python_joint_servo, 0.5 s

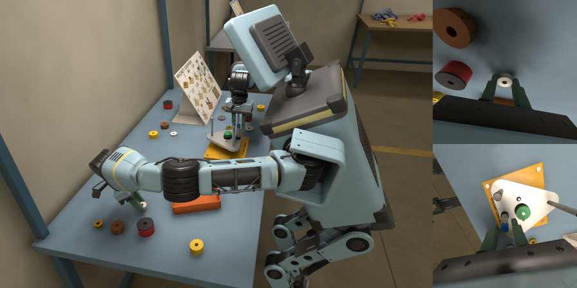R joints 124 42 -79 134 102 -98 1, 351 -147 127, 0 0 -100, 100 3 0, 29. L joints 127 35 -115 57 -57 91 -134, 585 313 26, -33 -19 -93, 48 -87 0, 31. Torso joints 371. Base. Camera 94 932 774, 26 -79 -56, -95 -31 -1
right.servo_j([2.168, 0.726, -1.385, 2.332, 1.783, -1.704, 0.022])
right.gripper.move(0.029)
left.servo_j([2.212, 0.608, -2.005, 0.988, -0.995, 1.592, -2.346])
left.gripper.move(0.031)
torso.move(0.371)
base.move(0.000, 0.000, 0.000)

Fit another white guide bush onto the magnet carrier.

right.servo_j([2.296, 0.727, -1.465, 2.102, 1.803, -1.795, -0.308])
right.gripper.move(0.052)
left.servo_j([2.388, 0.688, -1.977, 1.362, -0.934, 1.529, -1.889])
left.gripper.move(0.020)
